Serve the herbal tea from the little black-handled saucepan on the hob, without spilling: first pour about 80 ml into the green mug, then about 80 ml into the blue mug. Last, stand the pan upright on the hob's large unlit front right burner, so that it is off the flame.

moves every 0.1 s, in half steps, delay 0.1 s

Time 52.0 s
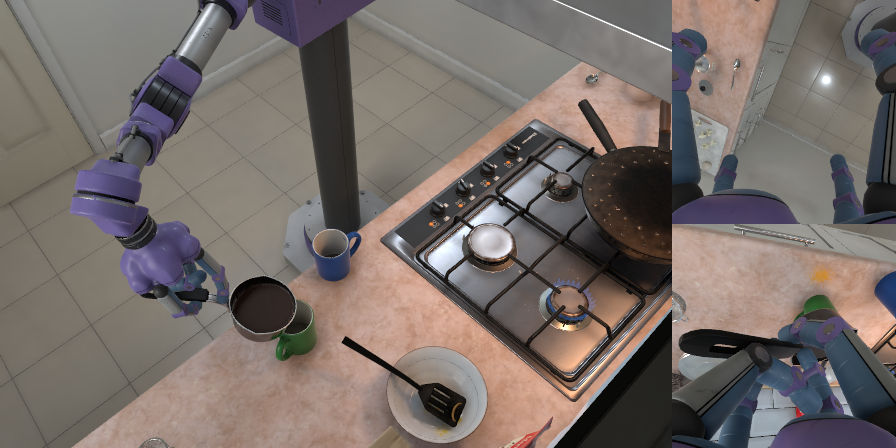C552 R424719373525596493596476512000t500533616i510495673m500538687r490495673 L594667609513595473406503467196t500610679i610500679m500390679r390500679

R500494500499500498500
hold
hold
R500496500502500499500
R501494502
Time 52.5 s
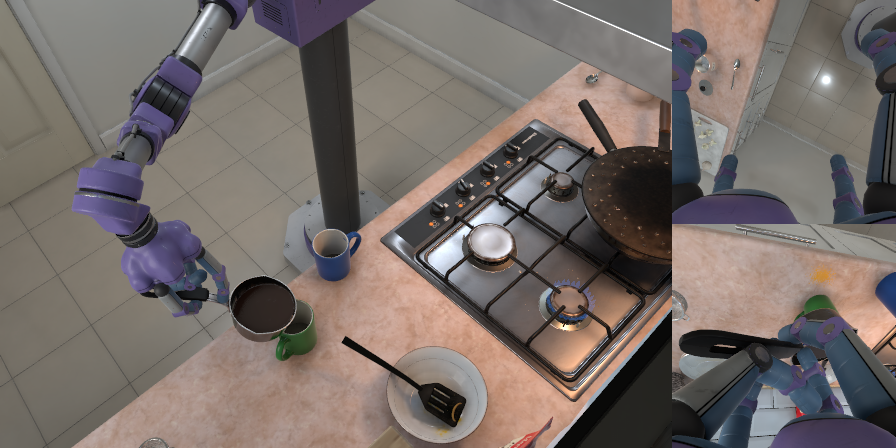C552 R424718373524597493597477512000t500533617i510495673m500538687r490495673 L594667609513595473406503467196t500610679i610500679m500390679r390500679

hold
hold
R500496500499500498500
R502494499
hold
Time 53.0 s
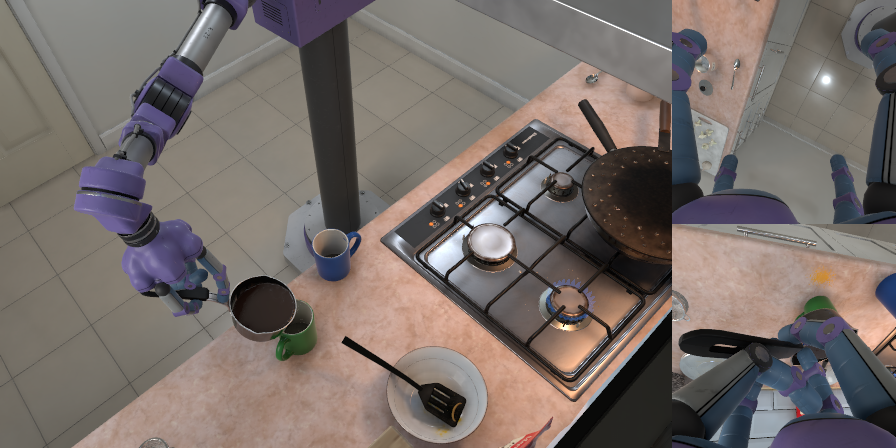C552 R424718373523597492597478512000t500533616i510495673m500538687r490495673 L594667609513595473406503467196t500610679i610500679m500390679r390500679

R500494500501500497500
hold
R501494502
R501496502500500500500
R501496502
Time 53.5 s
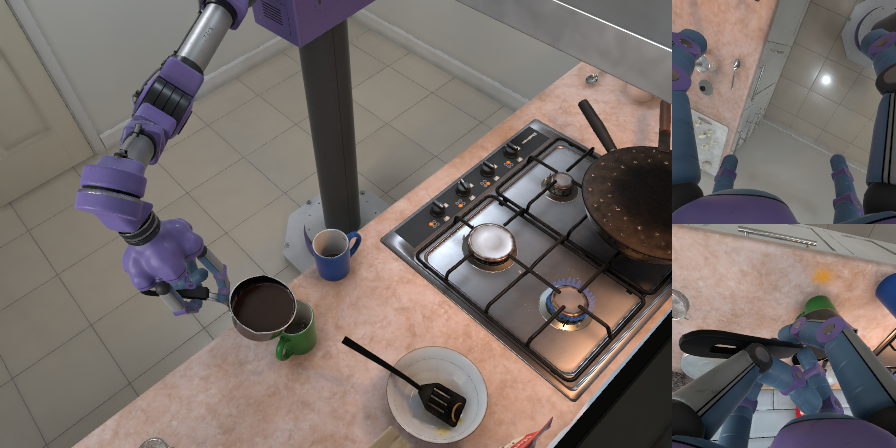C552 R424718373522597492597479512000t500533617i510495673m500538687r490495673 L594667609513595473406503467196t500610679i610500679m500390679r390500679

hold
R500494500
R500494500501500497500
R503494501
hold
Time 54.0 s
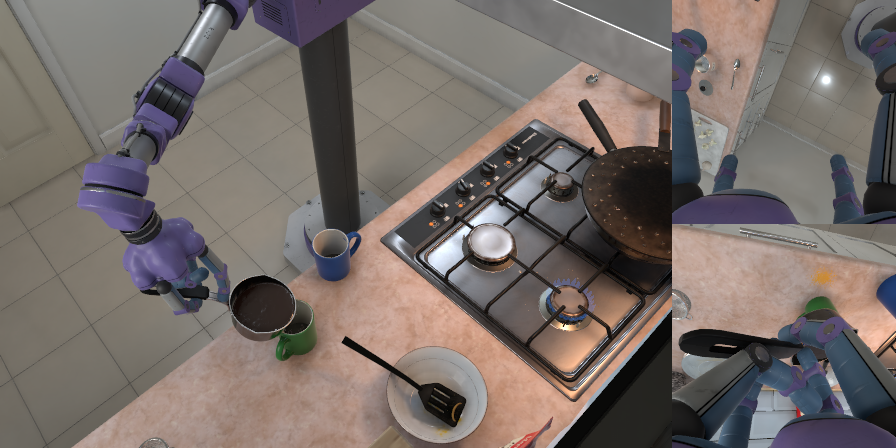C552 R424717373521597492597480512000t500533616i510495673m500538687r490495673 L594667609513595473406503467196t500610679i610500679m500390679r390500679

R500494500499500498500
R500494500
hold
R503496501501500497500t500502510
Rt500502506
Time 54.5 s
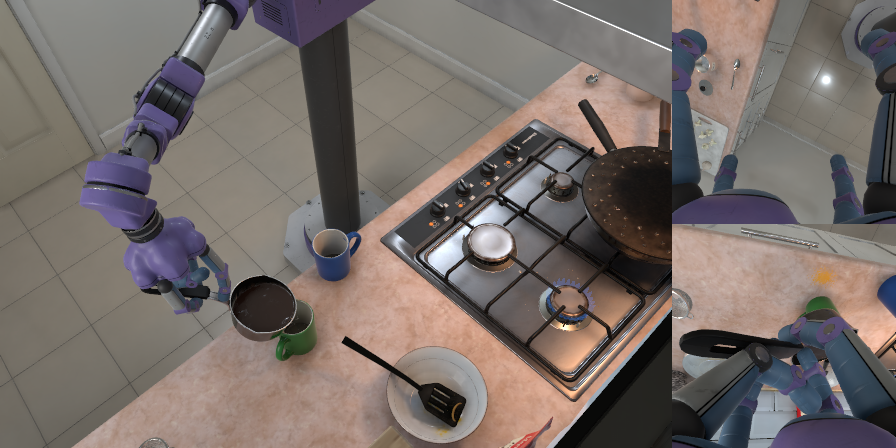C552 R425717373520598492597481512000t500533617i510495673m500539687r490496673 L594667609513595473406503467196t500610679i610500679m500390679r390500679

R501494502502500499500t500501503
R501494502500500500500t500497501m500496499
Rt500494505
R500496500t500493506
hold
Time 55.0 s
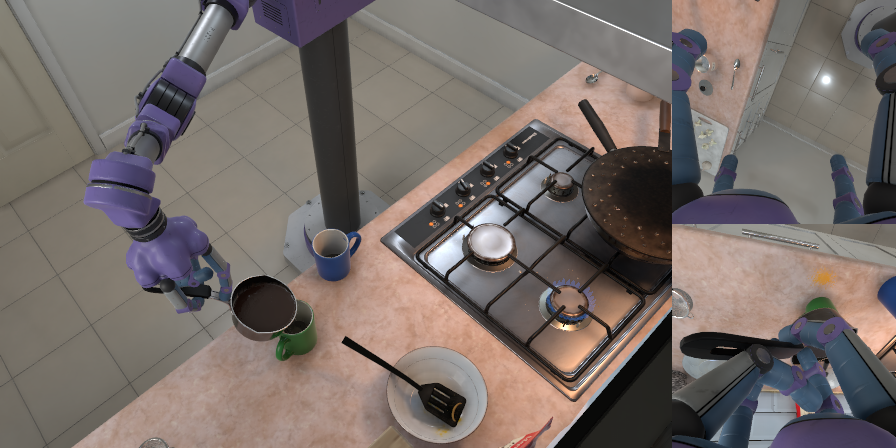C552 R425717373518598492598483512000t500533621i510495673m500538687r490495673 L594667609513595473406503467196t500610679i610500679m500390679r390500679

hold
Rt500504500
Rt500506497
Rt500506490
Rt500501494m500495499
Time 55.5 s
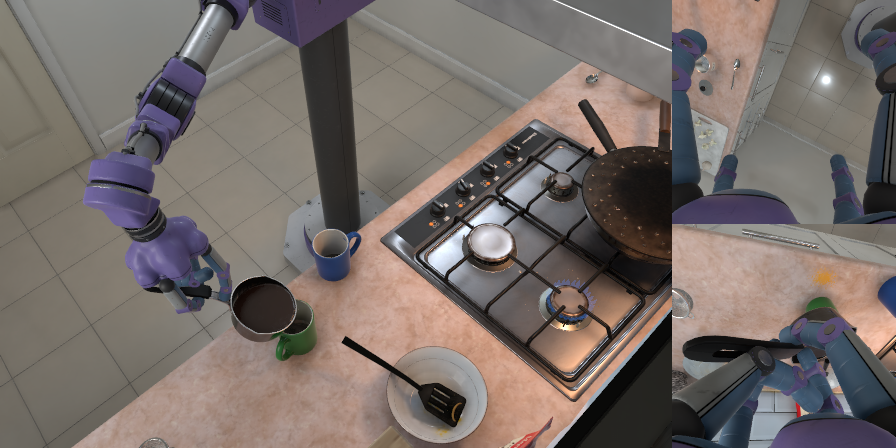C552 R425717373519598492598483512000t500538616i510497673m500538687r490497673 L594667609513595473406503467196t500610679i610500679m500390679r390500679

Rt500495504
Rt500494507m500497500
hold
R498496501499500498500t500497509
R497498499t500495512
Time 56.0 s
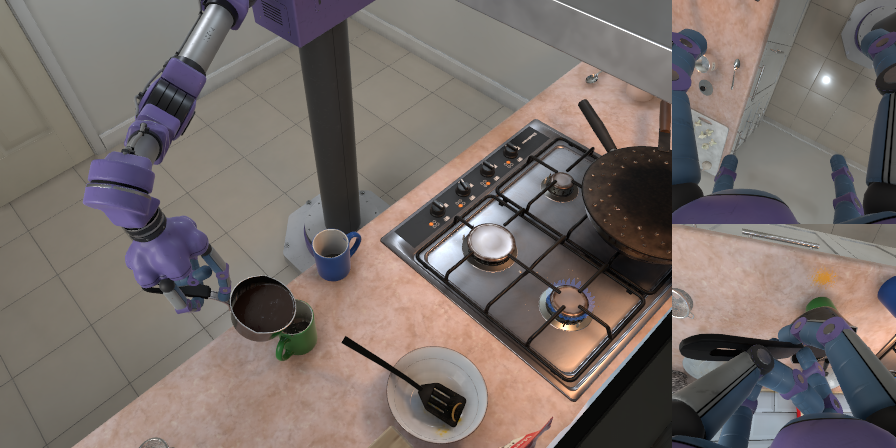C552 R425716373518598491598483512000t500535616i510495673m500537687r490496673 L594667609513595473406503467196t500610679i610500679m500390679r390500679

R497500499499500498500t500494516m500496499
Rt500492514
R498498501499500498500t500493506
Rt500494505
hold
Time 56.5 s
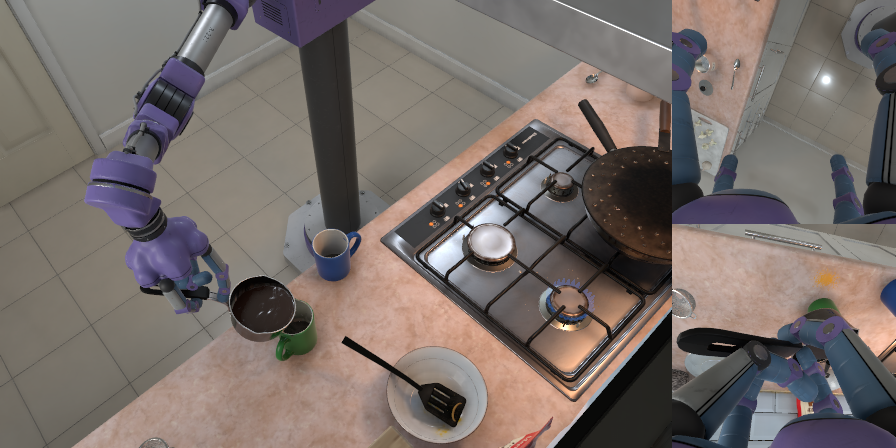C552 R424717373517598490598484512000t500530626i510494673m500537687r490494674 L594667609513595473406503467196t500610679i610500679m500390679r390500679

R503496501502500499500
R503494501
R503494501499500498500
R500494500499500498500
hold
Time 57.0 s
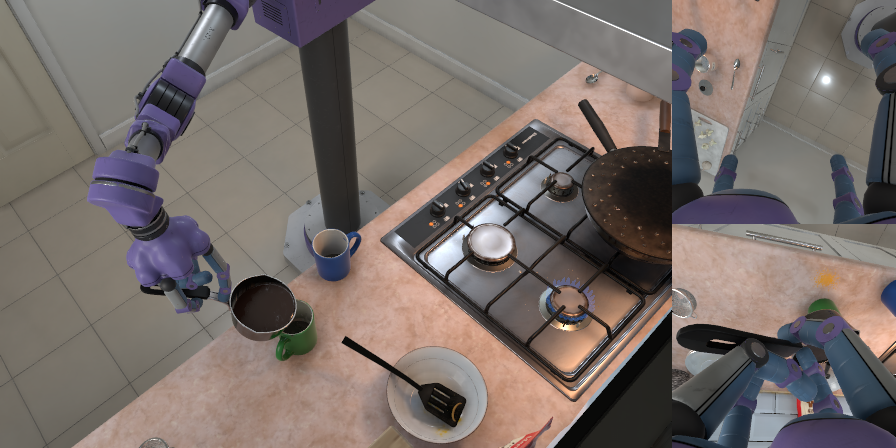C552 R425717373516598490598485513000t500530628i510494673m500537687r490494674 L594667609513595473406503467196t500610679i610500679m500390679r390500679

hold
R501496502499500498500
R501494502
hold
R500494500502500499500
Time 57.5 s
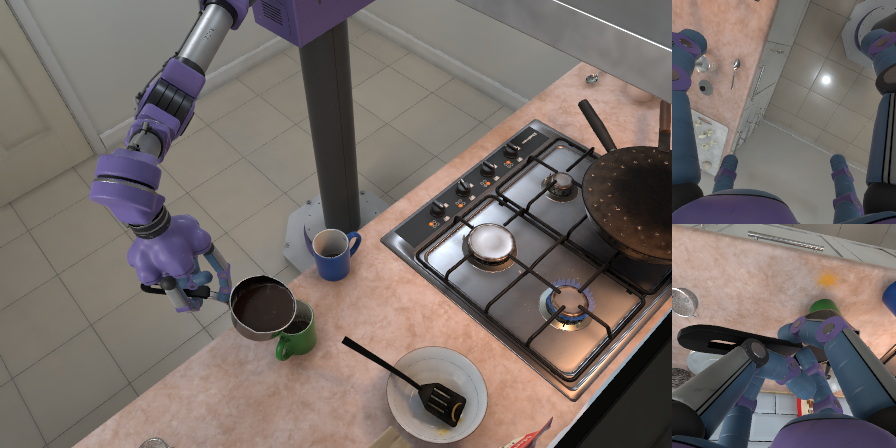C552 R425716373515598490598486513000t500529629i510494673m500537687r490494674 L594667609513595473406503467196t500610679i610500679m500390679r390500679

hold
R503494501
R503496501499500498500
R503496501
R501496502
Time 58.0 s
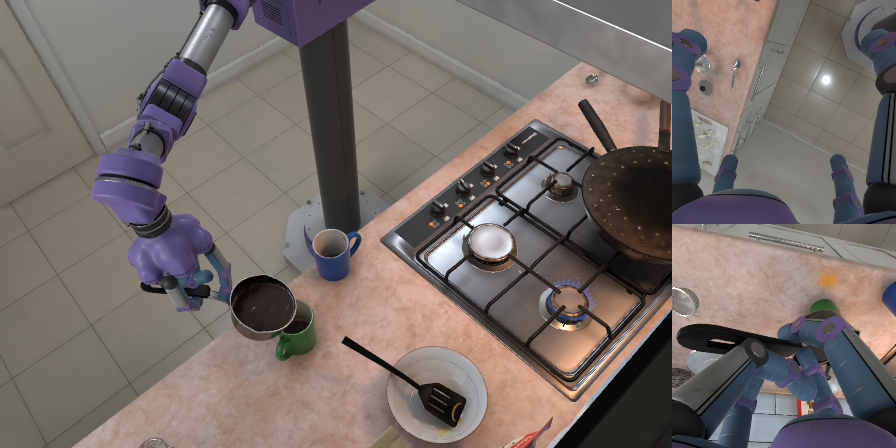C552 R425716373514598490598487513000t500530628i510494673m500537687r489494674 L594667609513595473406503467196t500610679i610500679m500390679r390500679

R501494502502500499500
hold
hold
R500496500499500498500
hold
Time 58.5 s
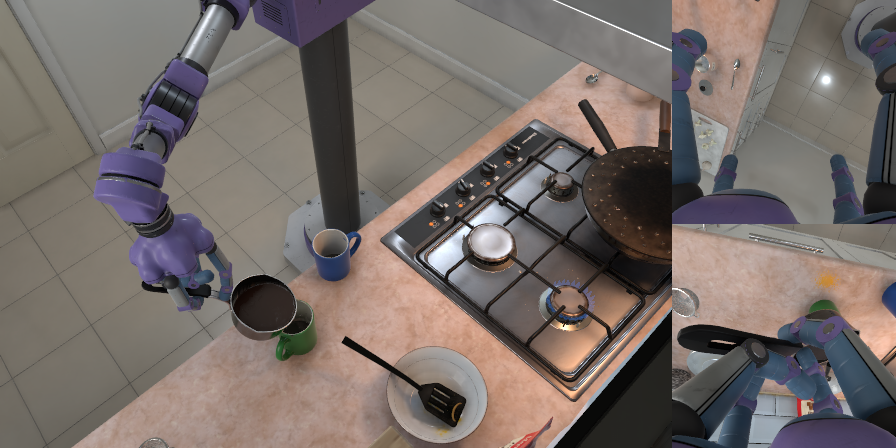C552 R426716373513599490599488513000t500529629i510494673m500537687r490494674 L594667609513595473406503467196t500610679i610500679m500390679r390500679

R501494502500500500500
hold
R503496501
hold
R503494501499500498500
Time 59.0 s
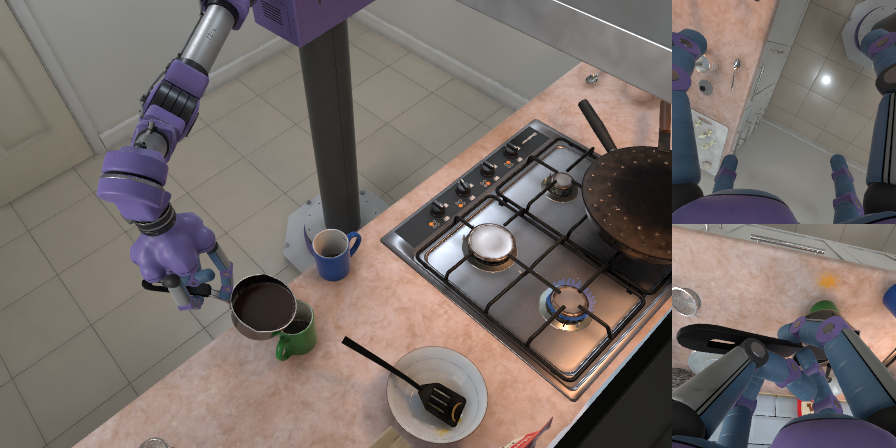C552 R426715373512599490599490513000t500530628i510494673m500537687r490494674 L594667609513595473406503467196t500610679i610500679m500390679r390500679

hold
hold
R500496500
R500494500502500499500
R503494501500500500500
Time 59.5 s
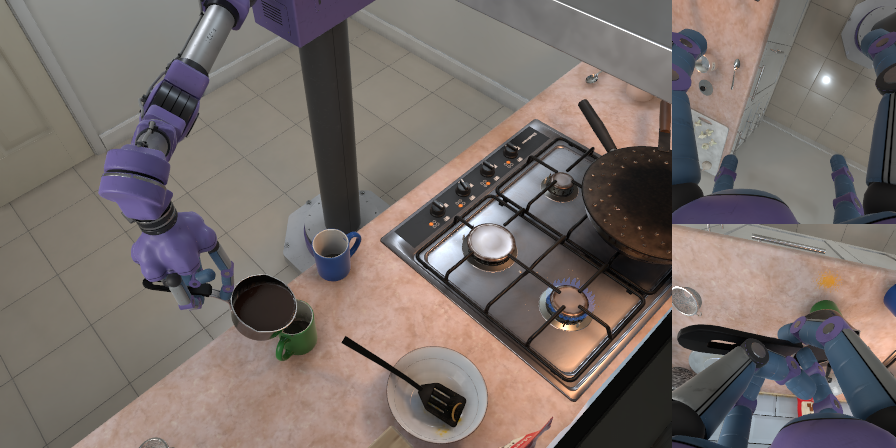C552 R426715373511599489599490513000t500529629i510494673m500538687r490494674 L594667609513595473406503467196t500610679i610500679m500390679r390500679

hold
R501496502
hold
hold
R500494500500500500500
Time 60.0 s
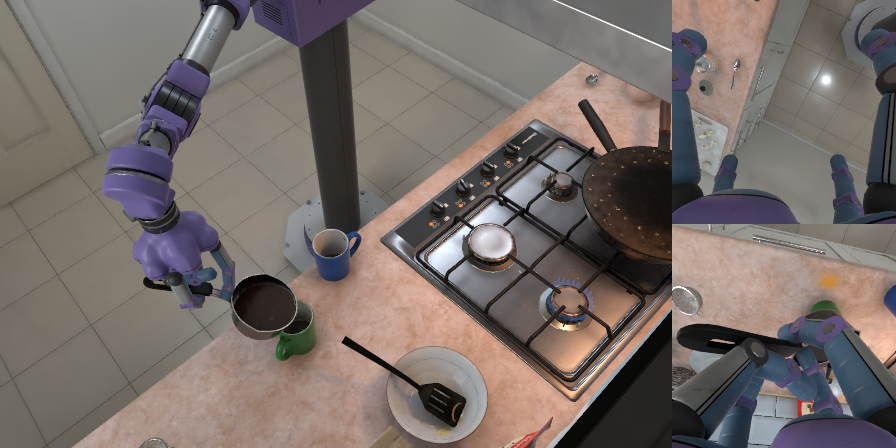C552 R426714373510599489599492513000t500530628i510494673m500537687r490494674 L594667609513595473406503467196t500610679i610500679m500390679r390500679

R503494501
hold
hold
hold
hold
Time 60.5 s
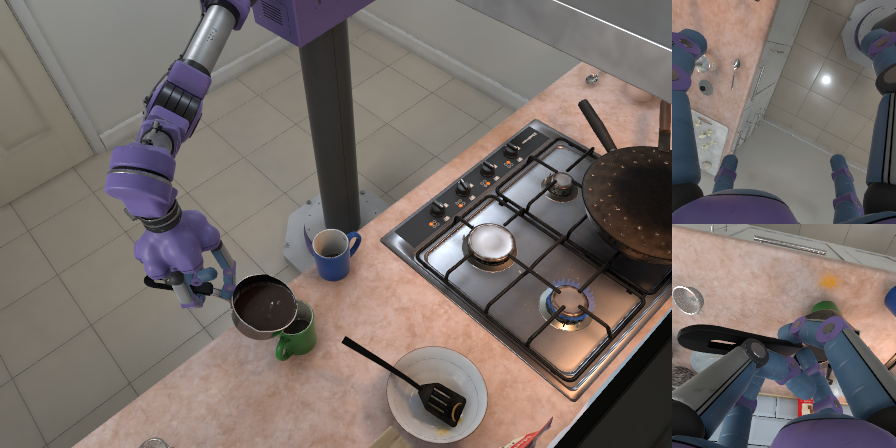C552 R427714373509599489599493513000t500529629i510494673m500538687r490494674 L594667609513595473406503467196t500610679i610500679m500390679r390500679

hold
hold
R500496500499500498500
hold
hold
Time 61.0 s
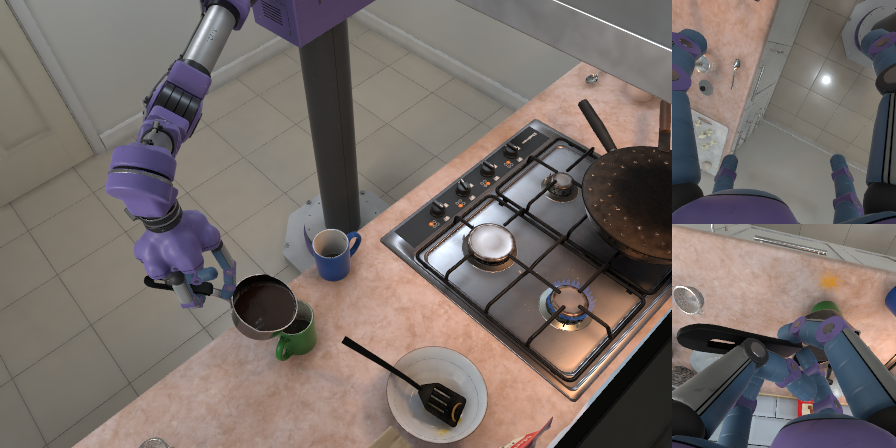C552 R427714373508599488599493513000t500529628i510494673m500537687r490494674 L594667609513595473406503467196t500610679i610500679m500390679r390500679

R501496502499502498500
hold
R501494502
R500494500499500498500
hold
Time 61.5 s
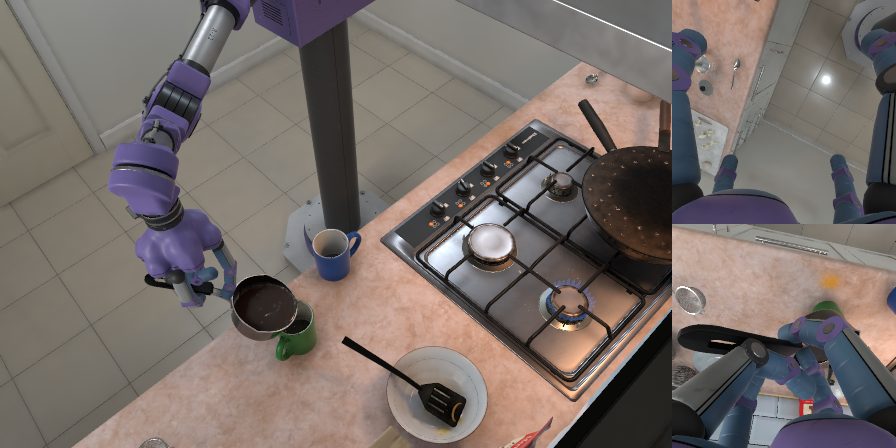C552 R427714373507599487599494512000t500529629i510494673m500538687r490495674 L594667609513595473406503467196t500610679i610500679m500390679r390500679

R503496501
R503496501502500499500
hold
R500494500500500500500
R501494502
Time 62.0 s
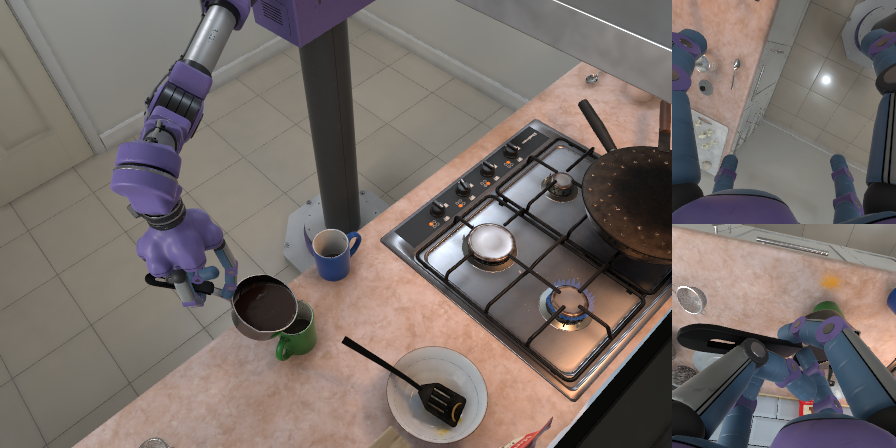C552 R427713373506599487599496512000t500530628i510494673m500537687r490494674 L594667609513595473406503467196t500610679i610500679m500390679r390500679

hold
R503496501
R502496499499500498500
hold
R501496502500500500500
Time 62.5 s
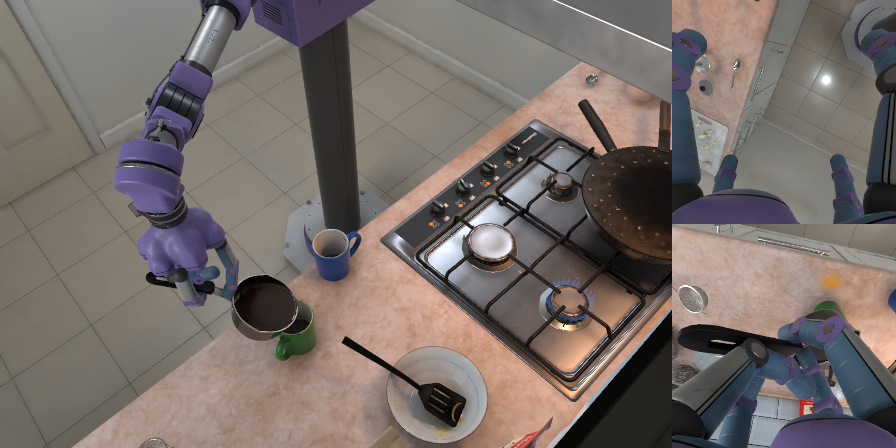C552 R428713373505599487599497512000t500529629i510494673m500538687r490495674 L594667609513595473406503467196t500610679i610500679m500390679r390500679

hold
hold
R500496500
hold
hold
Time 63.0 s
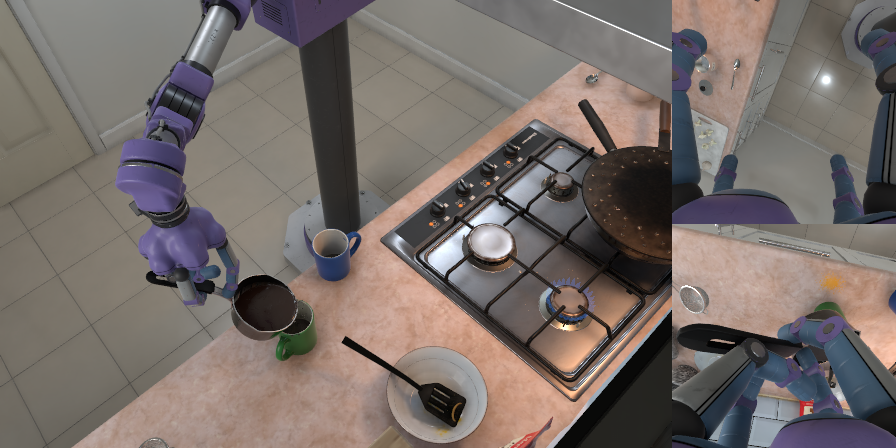C552 R428713373504599487599497512000t500530628i510494673m500538687r490494674 L594667609513595473406503467196t500610679i610500679m500390679r390500679

hold
hold
hold
hold
hold
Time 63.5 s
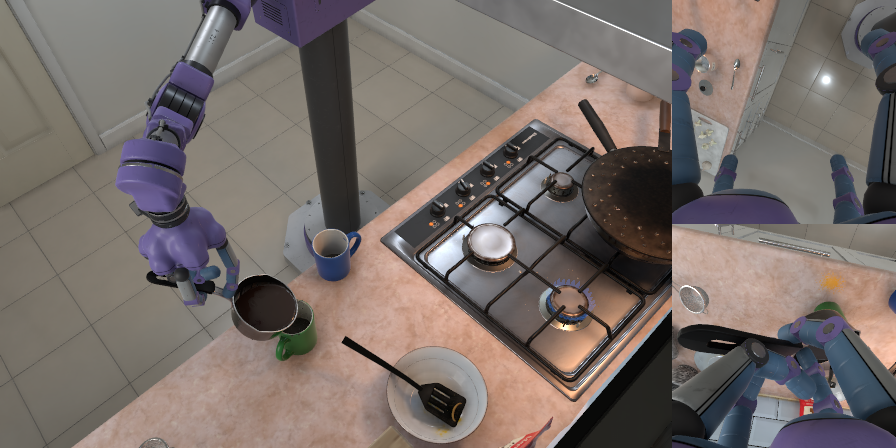C552 R428713373504599487599497512000t500529629i510494673m500538687r490495674 L594667609513595473406503467196t500610679i610500679m500390679r390500679

hold
hold
hold
hold
hold
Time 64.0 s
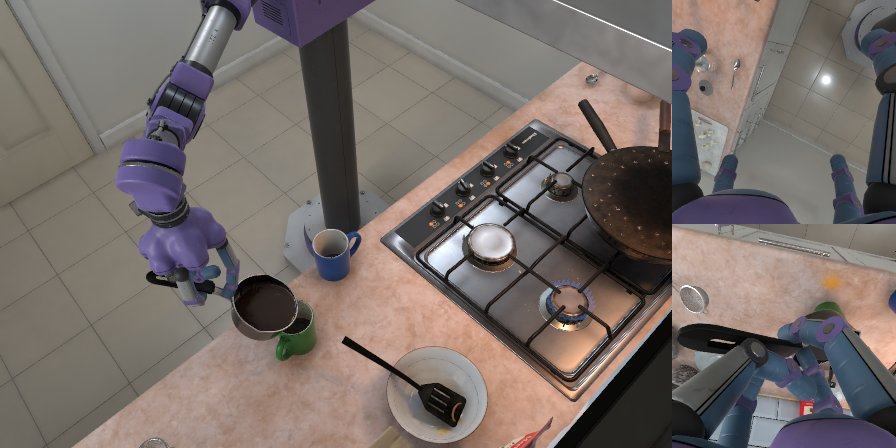C552 R428713373504599487599497512000t500530628i510494673m500538687r490494674 L594667609513595473406503467196t500610679i610500679m500390679r390500679

hold
hold
hold
hold
hold
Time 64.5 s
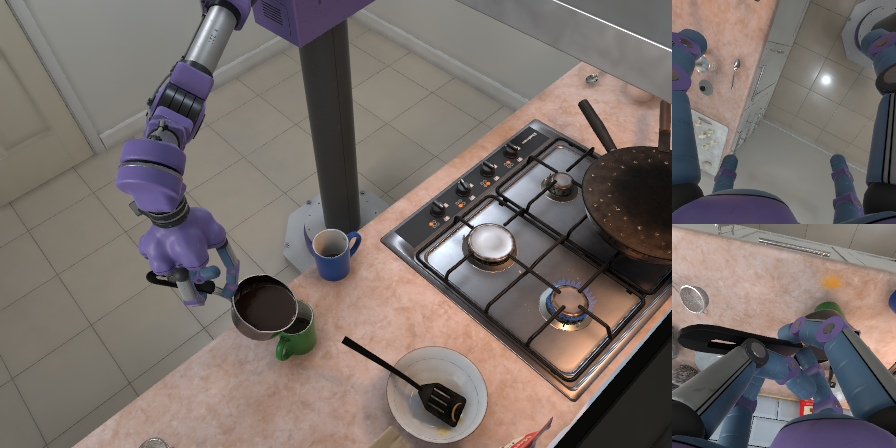C552 R428713373504599487599497512000t500529629i510494673m500538687r490495674 L594667609513595473406503467196t500610679i610500679m500390679r390500679

hold
hold
hold
hold
hold
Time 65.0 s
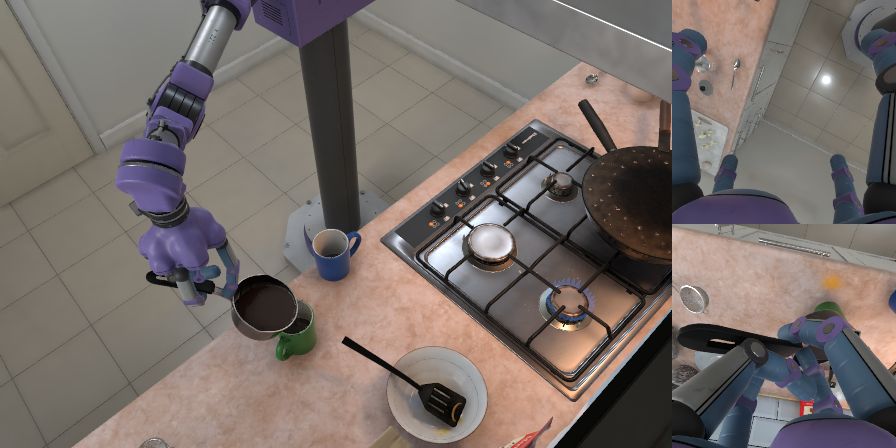C552 R428713373504599487599497512000t500529628i510494673m500538687r490494674 L594667609513595473406503467196t500610679i610500679m500390679r390500679

hold
hold
hold
R498498501
R496500501501500494500
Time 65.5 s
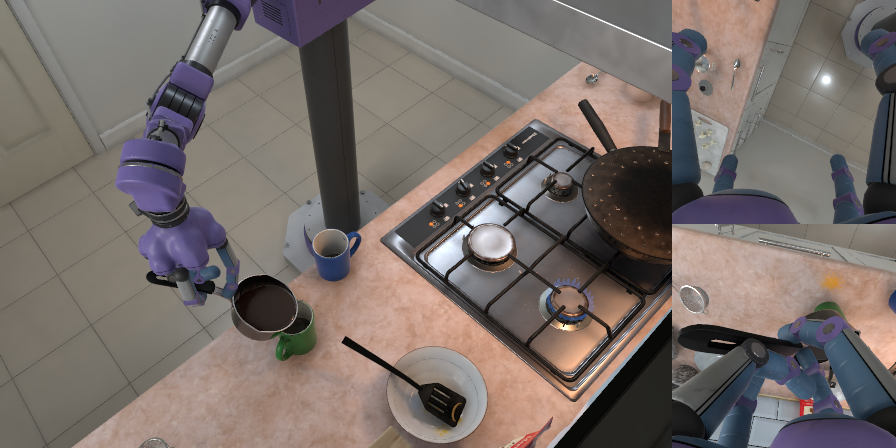C552 R428713373504599487599497512000t500529629i510494673m500538687r490495674 L594667609513595473406503467196t500610679i610500679m500390679r390500679

R492504498501500490500
R489508498503500486500
R489510498503500486500
R489510498503500486500
R489510498503500486500
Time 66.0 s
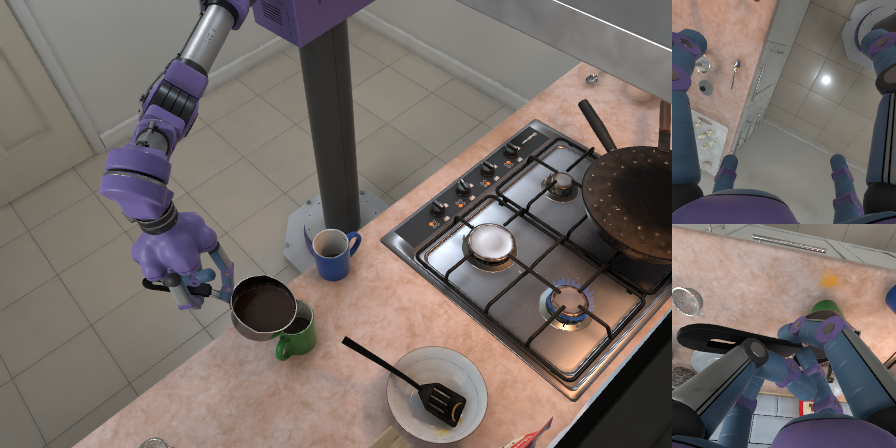C552 R425716373512599489599489512000t500529628i510494673m500538687r490494674 L594667609513595473406503467196t500610679i610500679m500390679r390500679

R490508499503500486500
R493506500502500489500
R497502499502500492500
R504498502499496496500
R511494505499492496500
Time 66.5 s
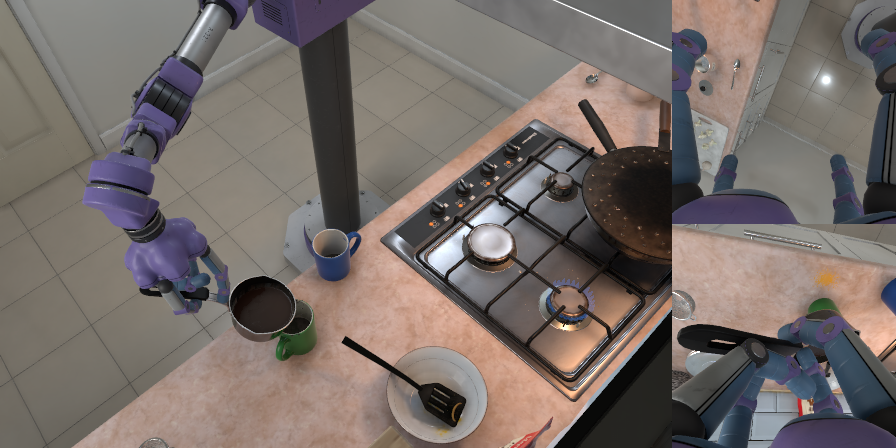C552 R425718373519598490598482513000t500529629i510494673m500538687r490495674 L594667609513595473406503467196t500610679i610500679m500390679r390500679

R517492510499488496500
R525490512499484496500
R531488518499478498500
R539488522499474498500
R546490525499472498500
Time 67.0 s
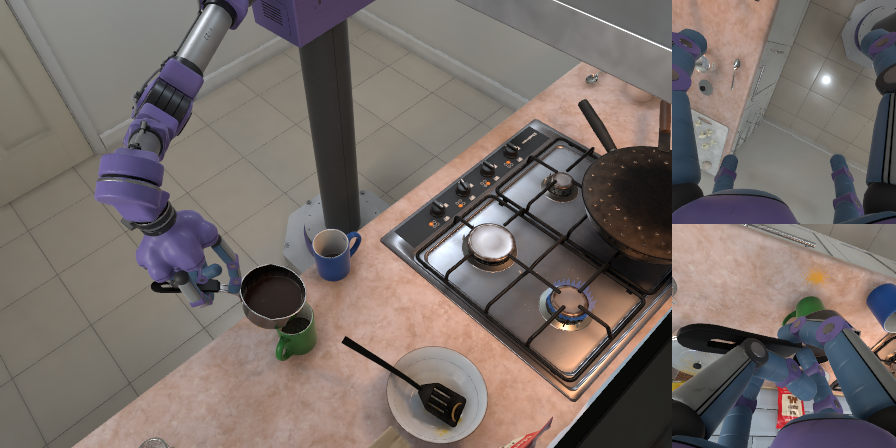C552 R431716377520598492594483529000t500529628i510494673m500538687r490494674 L594667609513595473406503467196t500610679i610500679m500390679r390500679

R549492527498468497500
R552492528498466497500
R549492527498468497500
R549494527499468496500
R546498529499468496500
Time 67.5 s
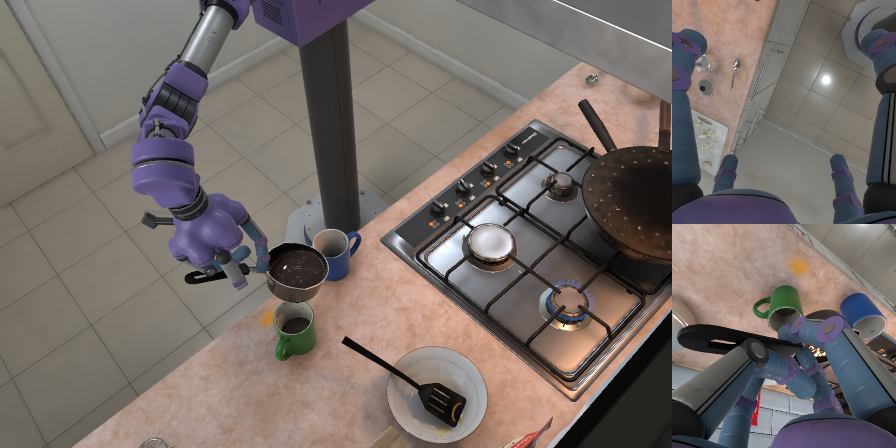C552 R445715384522597495582484555000t500529629i510494673m500538687r490495674 L594667609513595473406503467196t500610679i610500679m500390679r390500679

R544500530499470496500
R541502528499472498500
R534504525501476497500
R527504518501480497500
R517502515501486497500
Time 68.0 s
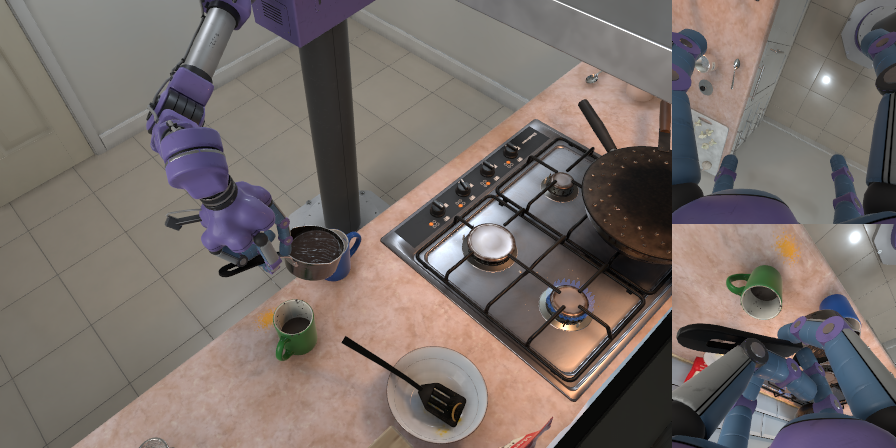C552 R454716390523597498567485573000t500529628i510494673m500538687r490494674 L594667609513595473406503467196t500610679i610500679m500390679r390500679

R512500511502490496500
hold
R501498502503498498500
hold
hold
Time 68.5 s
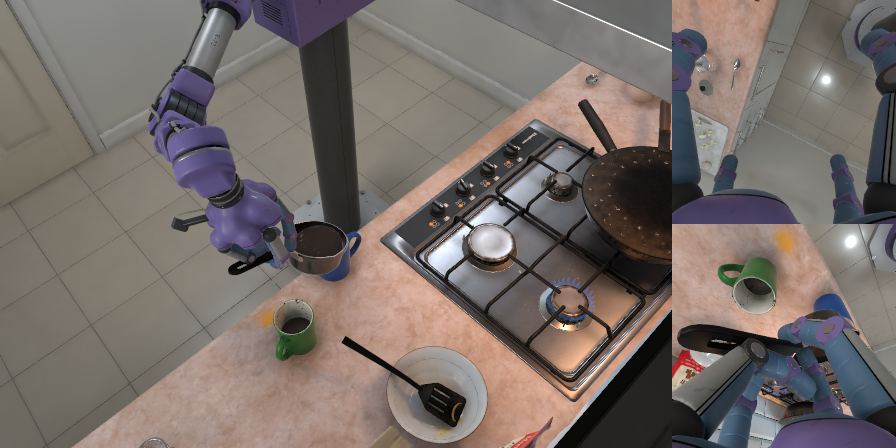C552 R456716392524597500563485576000t500529629i510494673m500538687r490495674 L594667609513595473406503467196t500610679i610500679m500390679r390500679

hold
hold
hold
hold
hold
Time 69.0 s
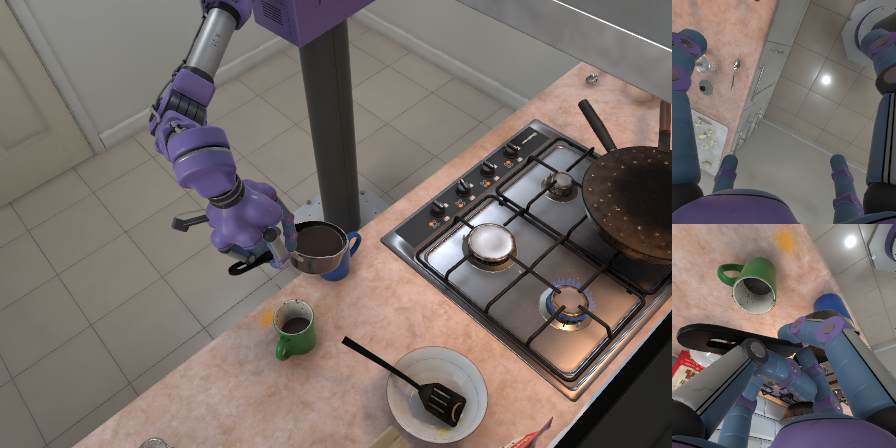C552 R456716392524597500563485576000t500529628i510494673m500538687r490494674 L594667609513595473406503467196t500610679i610500679m500390679r390500679

hold
hold
hold
hold
hold
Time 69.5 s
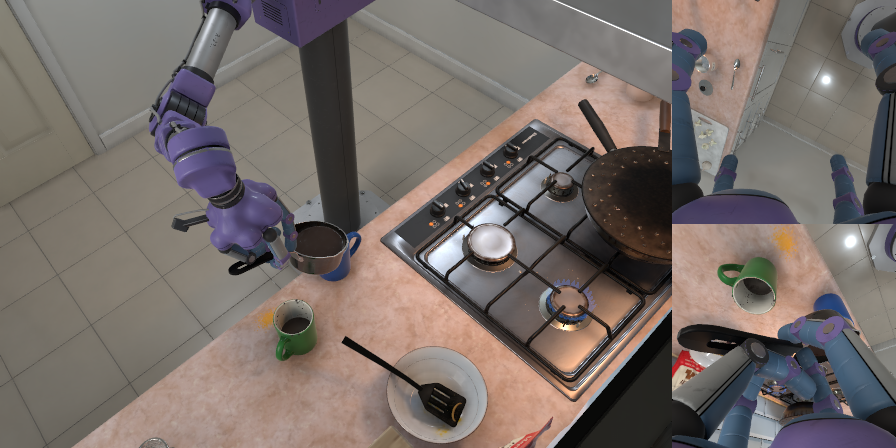C552 R456716392524597500563485576000t500529629i510494673m500538687r490495674 L594667609513595473406503467196t500610679i610500679m500390679r390500679

hold
hold
hold
hold
hold
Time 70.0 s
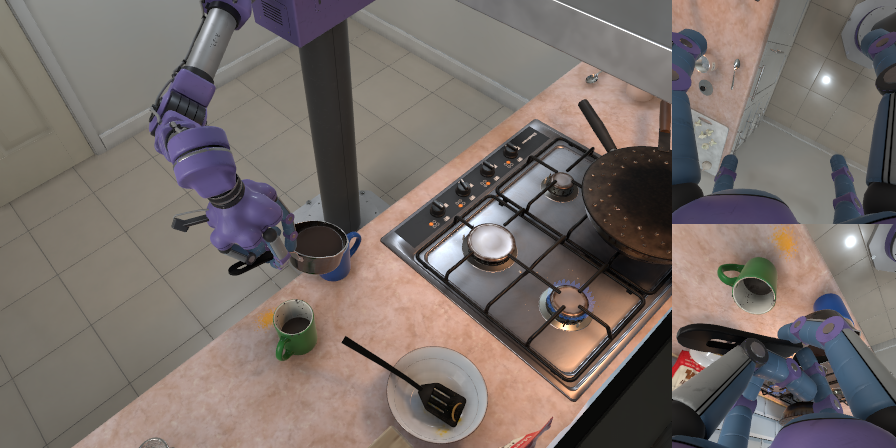C552 R456716392524597500563485576000t500529628i510494673m500538687r490494674 L594667609513595473406503467196t500610679i610500679m500390679r390500679

hold
hold
hold
hold
hold
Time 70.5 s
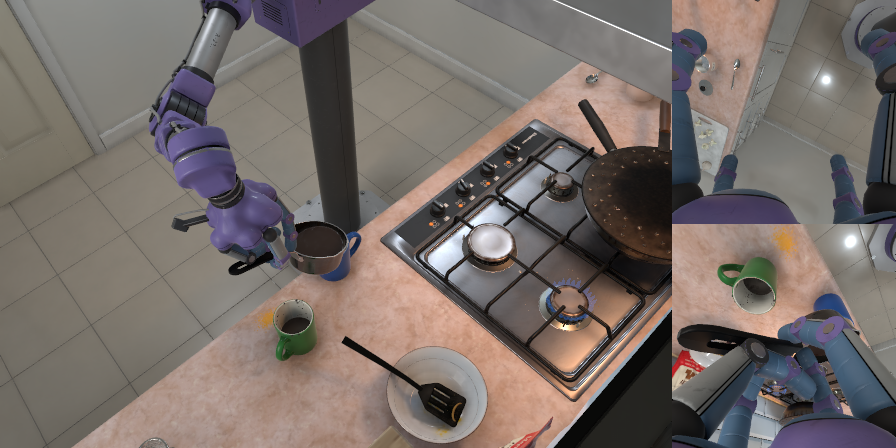C552 R456716392524597500563485576000t500529629i510494673m500538687r490495674 L594667609513595473406503467196t500610679i610500679m500390679r390500679

hold
hold
hold
hold
hold
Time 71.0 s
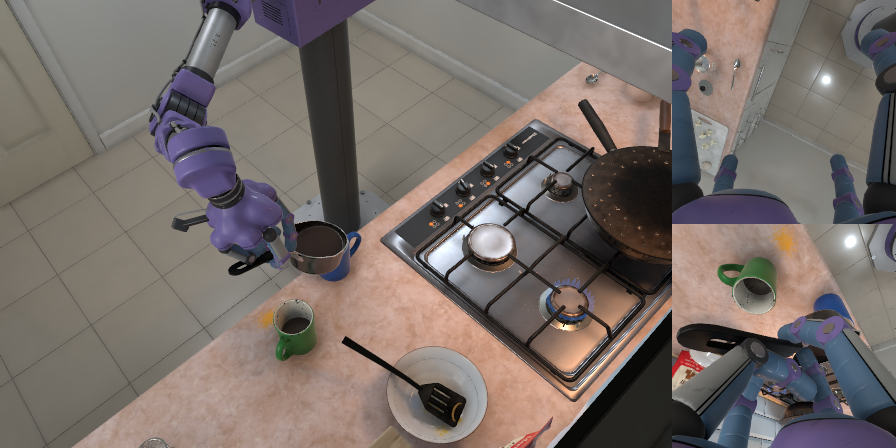C552 R456716392524597500563485576000t500529628i510494673m500538687r490494674 L594667609513595473406503467196t500610679i610500679m500390679r390500679

hold
hold
hold
hold
hold
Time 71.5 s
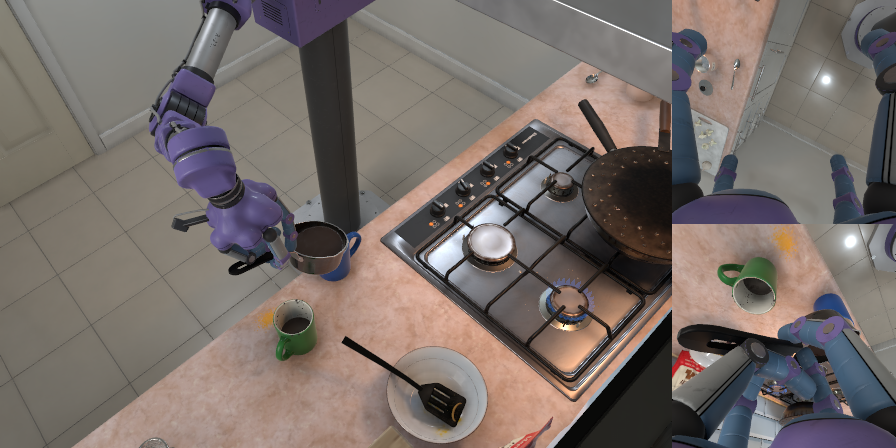C552 R456716392524597500563485576000t500529629i510494673m500538687r490495674 L594667609513595473406503467196t500610679i610500679m500390679r390500679

hold
hold
hold
hold
hold
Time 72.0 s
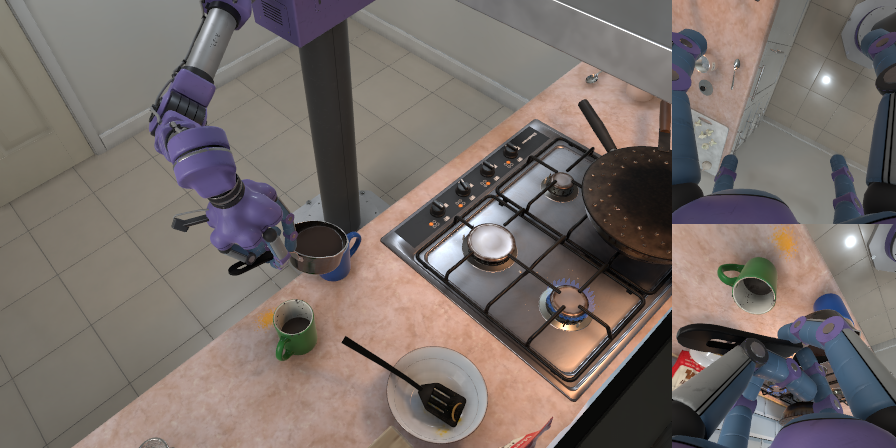C552 R456716392524597500563485576000t500529628i510494673m500538687r490494674 L594667609513595473406503467196t500610679i610500679m500390679r390500679

hold
hold
R501496502500500500500
R502494503498500501500
R502494506498500501500
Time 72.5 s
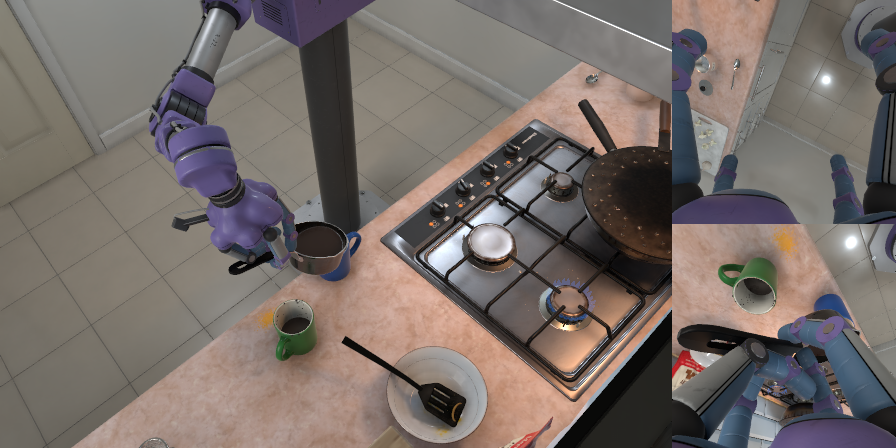C552 R456716392523597499563486576000t500529629i510494673m500538687r490495674 L594667609513595473406503467196t500610679i610500679m500390679r390500679

R501494504498500501500
R501494504497500499500
R503494505497500499500
R502494506498500501500
R502494506498500501500
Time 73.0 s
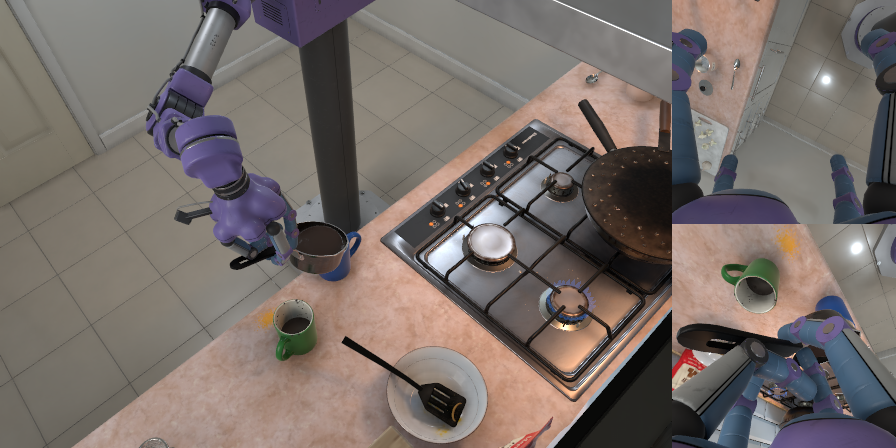C552 R457715393521598495564490576000t500529628i510494673m500538687r490494674 L594667609513595473406503467196t500610679i610500679m500390679r390500679

R501494504497500499500
R499494503
R502494503499500498500
R502494503500500500500
R501494504500500500500
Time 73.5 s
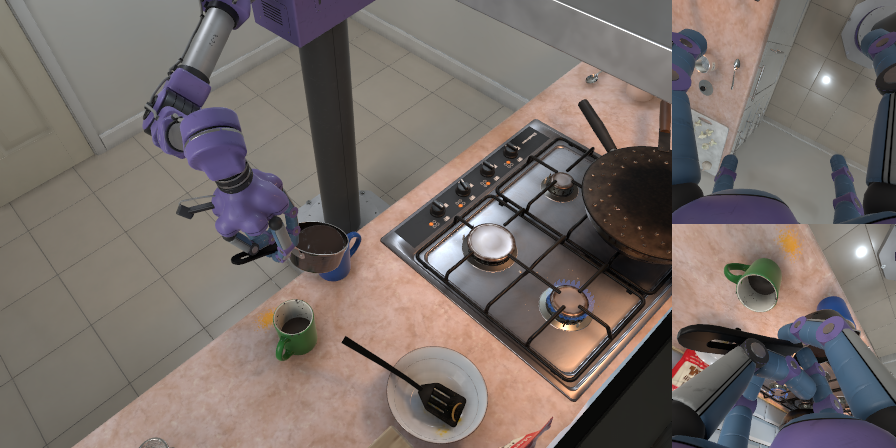C552 R457714394519598492564494577000t500529629i510494673m500538687r490495674 L594667609513595473406503467196t500610679i610500679m500390679r390500679

hold
R501496502500500500500
R501496502
hold
R499496503499500498500
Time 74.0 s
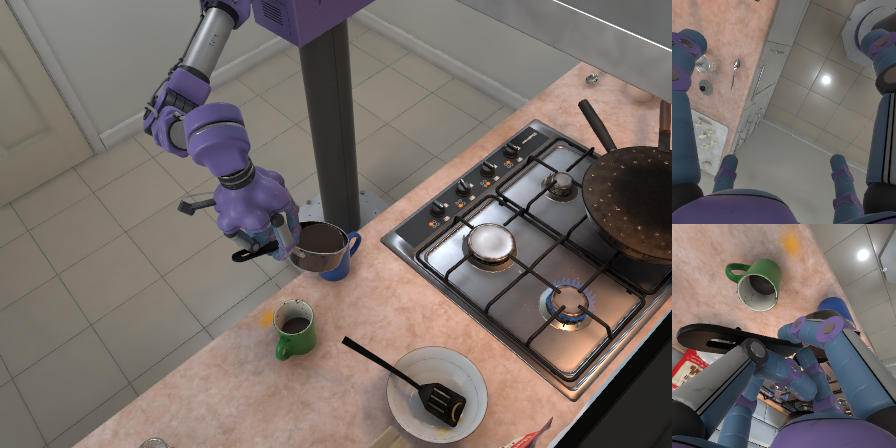C552 R458714394518598491564495577000t500529628i510494673m500538687r490494674 L594667609513595473406503467196t500610679i610500679m500390679r390500679

hold
R499494503
R501494502500500500500
hold
R502496503
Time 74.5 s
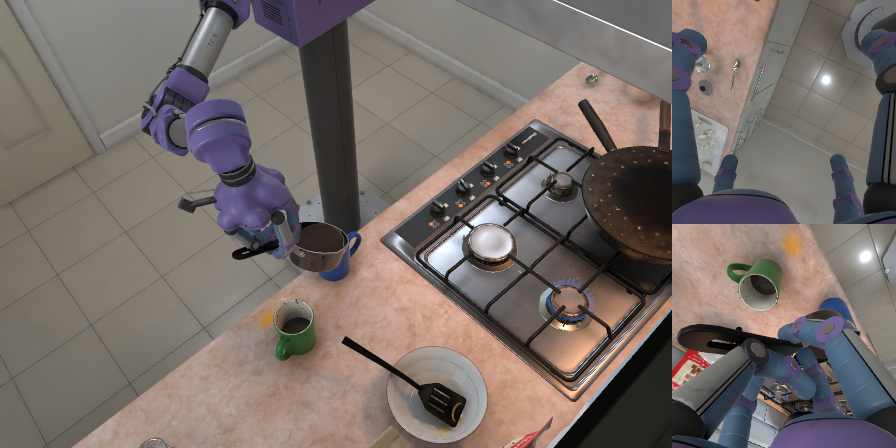C552 R458713395517598489564498577000t500529629i510494673m500538687r490495674 L594667609513595473406503467196t500610679i610500679m500390679r390500679

R499496503
R499496503499500498500
hold
R499496503500500500500
R502496503
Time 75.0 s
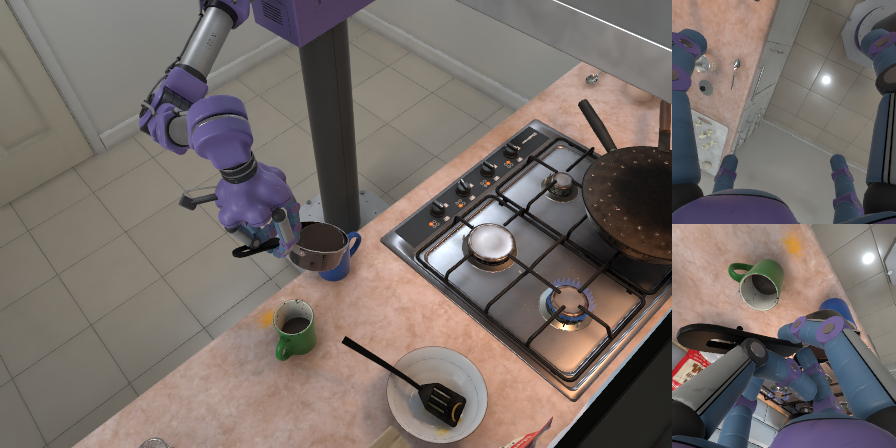C552 R458713395517598488564499577000t500529628i510494673m500538687r490494674 L594667609513595473406503467196t500610679i610500679m500390679r390500679

R502494503
R499494503500500500500
hold
R501496502499500498500
R501496502499500498500
